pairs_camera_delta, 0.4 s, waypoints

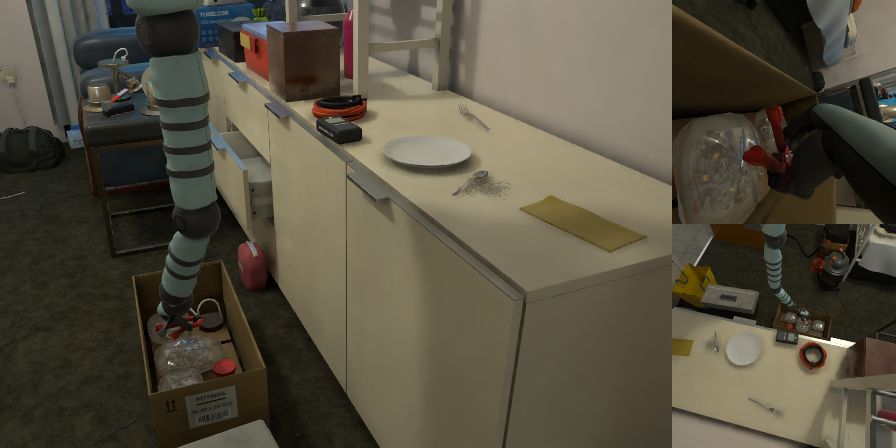R -433 282 1759, 27 59 76, -79 -32 53, 42, tips 14 19 124, 23 76 126, 5 76 125, -12 43 55, -28 40 51. Base. Camera 1228, -1 -90 -44

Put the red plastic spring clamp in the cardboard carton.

position x=-1 y=+32 z=+17 grip=-15 thumb thumb_x=+5 thumb_y=+41 thumb_z=-15 index index_x=-2 index_y=-23 index_z=-6 middle middle_x=+0 middle_y=-22 middle_z=-8 ring ring_x=+0 ring_y=+0 ring_z=+0 little little_x=+0 little_y=+0 little_z=+0 | base forward=+0 left=+0 turn_left=+0.0
